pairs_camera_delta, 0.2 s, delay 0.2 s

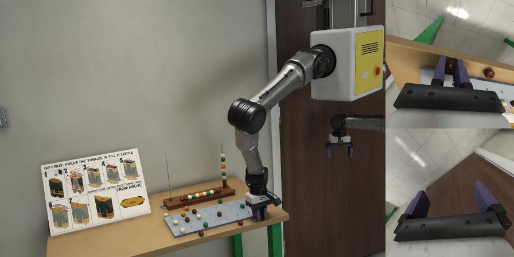R 748 133 1911, 9 97 24, -99 5 16, 94. L 270 353 1510, 9 97 24, -91 18 -38, 20. Base. Camera 1503, -9 -97 -24

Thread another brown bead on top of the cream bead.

R: position x=+0 y=+0 z=+0 | L: position x=+0 y=-5 z=-1 rotation rx=+0.0 ry=+0.0 rz=+0.1 grip=-5 | base forward=+0 left=+0 turn_left=+0.0
